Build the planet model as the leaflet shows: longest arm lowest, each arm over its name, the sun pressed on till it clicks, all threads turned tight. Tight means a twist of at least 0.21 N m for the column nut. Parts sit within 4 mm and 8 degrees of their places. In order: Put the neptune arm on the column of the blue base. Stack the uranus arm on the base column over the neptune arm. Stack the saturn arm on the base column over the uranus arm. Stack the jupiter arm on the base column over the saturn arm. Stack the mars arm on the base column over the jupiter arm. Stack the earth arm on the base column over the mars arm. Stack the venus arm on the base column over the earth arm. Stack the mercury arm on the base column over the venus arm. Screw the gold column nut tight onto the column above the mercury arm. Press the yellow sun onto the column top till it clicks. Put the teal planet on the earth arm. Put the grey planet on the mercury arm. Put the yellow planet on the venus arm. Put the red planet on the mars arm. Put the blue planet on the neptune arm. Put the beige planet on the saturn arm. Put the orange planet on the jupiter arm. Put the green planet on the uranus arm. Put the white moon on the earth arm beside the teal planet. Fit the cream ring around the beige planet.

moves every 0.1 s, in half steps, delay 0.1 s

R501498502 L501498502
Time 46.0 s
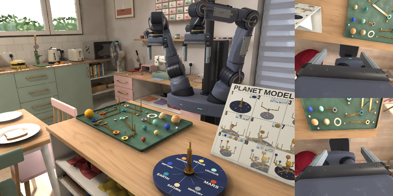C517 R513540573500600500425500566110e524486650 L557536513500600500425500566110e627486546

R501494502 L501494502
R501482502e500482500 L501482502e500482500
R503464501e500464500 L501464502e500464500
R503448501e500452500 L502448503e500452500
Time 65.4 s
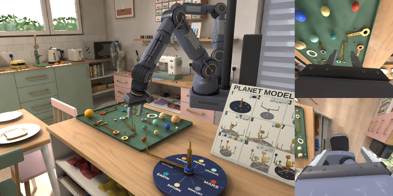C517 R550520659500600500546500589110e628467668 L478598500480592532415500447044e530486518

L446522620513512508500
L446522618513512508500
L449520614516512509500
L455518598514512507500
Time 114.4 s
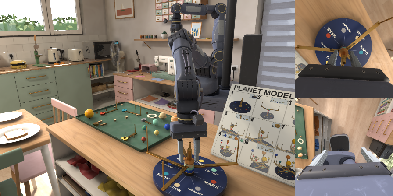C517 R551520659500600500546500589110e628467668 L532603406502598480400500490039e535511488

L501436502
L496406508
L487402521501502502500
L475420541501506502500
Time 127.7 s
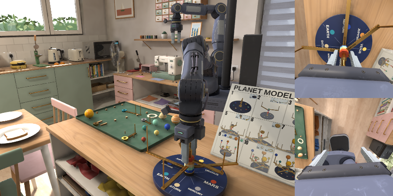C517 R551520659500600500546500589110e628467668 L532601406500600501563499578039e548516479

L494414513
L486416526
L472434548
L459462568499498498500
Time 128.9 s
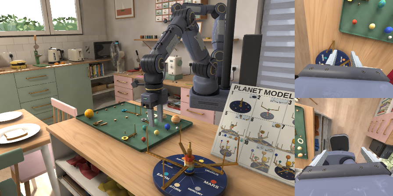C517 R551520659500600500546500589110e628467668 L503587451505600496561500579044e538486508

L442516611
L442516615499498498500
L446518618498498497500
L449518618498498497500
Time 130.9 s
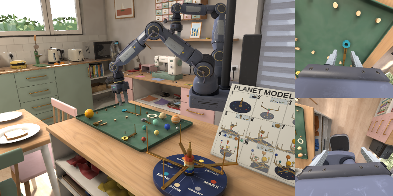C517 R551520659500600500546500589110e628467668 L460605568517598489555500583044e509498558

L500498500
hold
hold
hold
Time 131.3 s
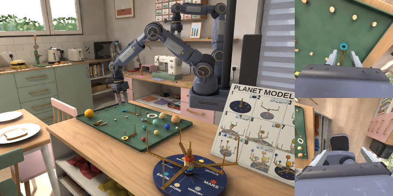C517 R551520659500600500546500589110e628467668 L460605569516598489555500583044e509498558

hold
L503498498
hold
L503498498
hold
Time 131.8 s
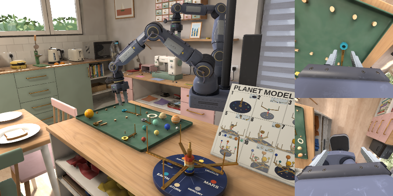C517 R551520659500600500546500589110e628467668 L460605568516598489555500583044e509498557

hold
hold
L502522499500502500500
L502546499
L502558499
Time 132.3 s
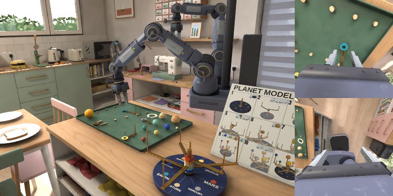C517 R551520659500600500546500589110e628467668 L460610568517598489556500583044e507501558

L500548500
L502528499
hold
hold
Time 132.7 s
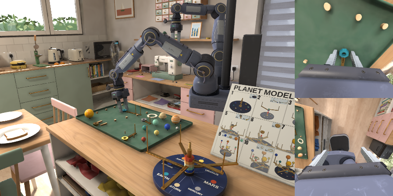C517 R551520659500600500546500589110e628467668 L460617568516598489556500583044e505505559

L503498501500502500460
L503498501500502500460
L503498501500500500460
L502498499500500500461
L502498499
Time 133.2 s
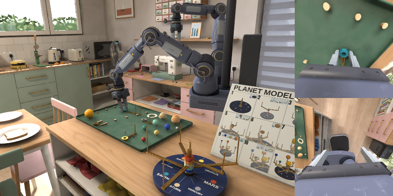C517 R551520659500600500546500589110e628467668 L460617568517598489556500583029e505505559

hold
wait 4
L503468498500498500500
L506436491500492500500
L516412473500480500500
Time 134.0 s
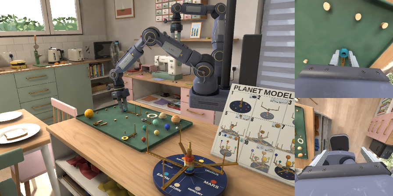C517 R550520659500600500546500589110e628467668 L460613568517598489556500583029e507501558

L525412452500466500500
L537424425500450500500
L548438403500434500500
L554450390500424500500
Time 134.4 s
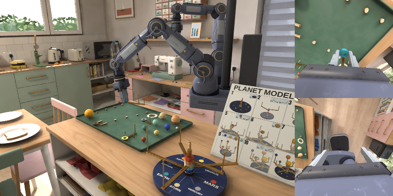C517 R551520659500600500546500589110e628467668 L466597556519598494531500595029e517488548

L555456388500422500500
L556458386501420497500
L555458384501420497500
L555458381500418500500
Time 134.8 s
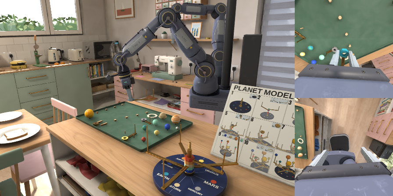C517 R551520659500600500546500589110e628467668 L477588533519598505475500597029e528480537

L555462384500420500500
L555464381500418500500
L553468385499420498500
L554472382499418498500
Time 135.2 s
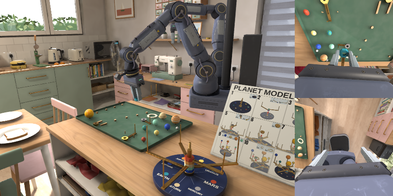C517 R551520659500600500546500589110e628467668 L488580509513598515426499567029e537476529

L554476382500418500500
L553482381500420500500
L555484377500418500500
L551488379500418500500
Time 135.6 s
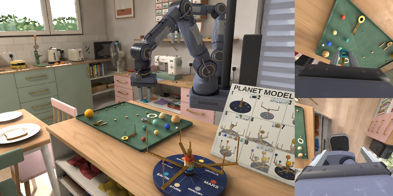C517 R551520659500600500546500589110e628467668 L498576485503598520401500515029e539477523

L555492377497416499500
L555496374497416499500
L557500373498416501500
L555502374500416500500
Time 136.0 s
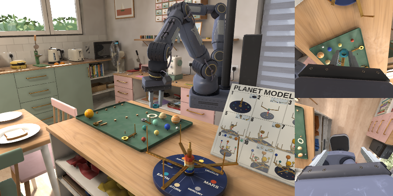C517 R551520659500600500546500589110e628467668 L509575459492598518410500457029e535484514

L556506371500414500500
L556508371498414501500
L555508374498416501500
L557508373498416501500
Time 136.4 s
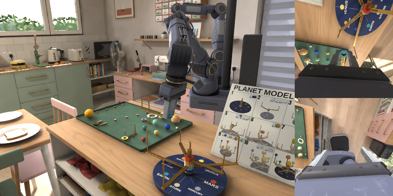C517 R551520659500600500546500589110e628467668 L520576433483598510451501413029e534497500

L555508377498420501500
L546506397498432501500
L535504423498448501500
L520502458500470500500
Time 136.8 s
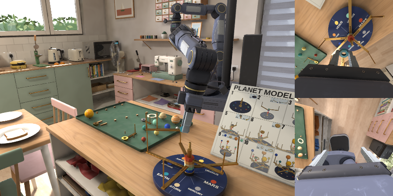C517 R551520659500600500546500589110e628467668 L531578410480598500502501400029e539510486

hold
L500498500
hold
L501500502
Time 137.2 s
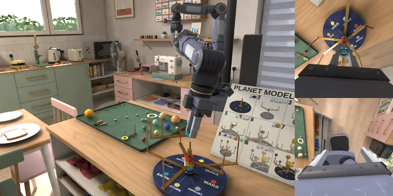C517 R551520659500600500546500589110e628467668 L532578406480598499510501401029e540512485

L500518500497502499500
L498536501e486516500
L499544503
L501542502
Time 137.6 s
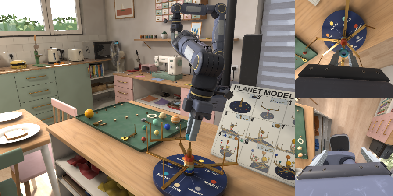C517 R551520659500600500546500589110e628467668 L532583406480598498509500400029e538514484

L501540502
L501540502
L502538503
L503532501
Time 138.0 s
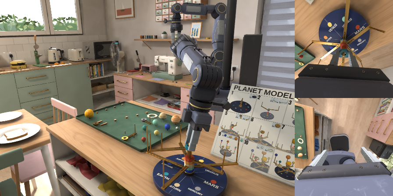C517 R551520659500600500546500589110e628467668 L532592406481598498509500400029e537517484

L501530502
L501526502
L501514502
hold
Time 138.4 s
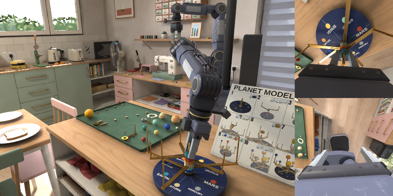C517 R551520659500600500546500589110e628467668 L532598406480598498509500400029e537519483

hold
L503502501500500500510
hold
hold
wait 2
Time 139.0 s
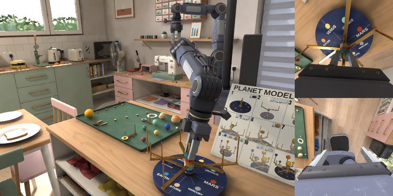C517 R551520659500600500546500589110e628467668 L532598406480598498509500400038e537520483

L501498502
hold
hold
hold
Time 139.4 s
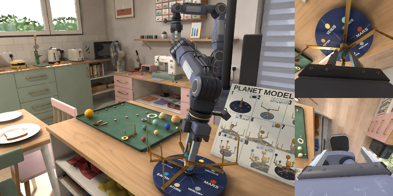C517 R551520659500600500546500589110e628467668 L532598406480598498509500400039e537520483

hold
hold
hold
L502498503
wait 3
L501466502
